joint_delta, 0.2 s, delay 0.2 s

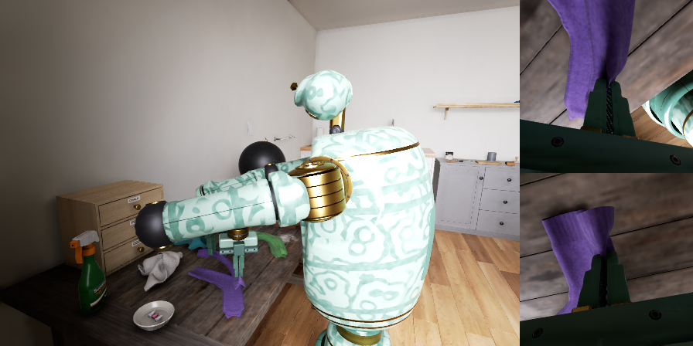R joints 84 9 -89 80 107 -105 105, 503 -5 72, 0 -2 -100, -1 -100 2, 4. L joints 87 30 -101 126 101 -99 72, 346 82 75, 0 -2 -100, -83 -55 1, 3. Torso joints 278. Base. Camera -47 774 539, 41 -89 -19, -91 -42 0

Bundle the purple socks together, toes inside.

R500440493453499503517501 L495570492542483506472501 B500500500
